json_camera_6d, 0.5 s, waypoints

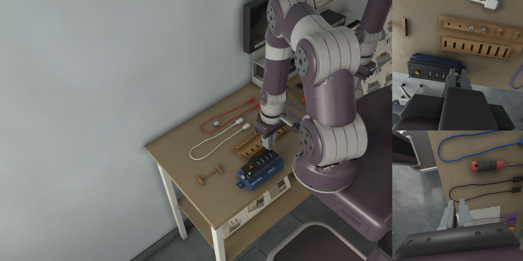R 570 -156 1183, 11 68 72, -59 -54 60, 12. L 247 41 1095, 10 67 73, 80 -50 34, 13. Base. Camera 940, -11 -68 -73
{"right": {"position": [0.570, -0.156, 1.183], "rotation": [-0.799, 0.491, -0.346, -0.591, -0.540, 0.599], "gripper": 0.012}, "left": {"position": [0.247, 0.041, 1.095], "rotation": [-0.595, -0.550, 0.586, 0.798, -0.496, 0.344], "gripper": 0.013}, "base": [0.000, 0.000, 0.000]}

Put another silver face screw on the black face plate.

{"right": {"position": [0.570, -0.157, 1.183], "rotation": [-0.799, 0.491, -0.346, -0.591, -0.540, 0.600], "gripper": 0.012}, "left": {"position": [0.204, -0.011, 1.158], "rotation": [-0.616, -0.534, 0.580, 0.781, -0.509, 0.361], "gripper": 0.018}, "base": [0.000, 0.000, 0.000]}
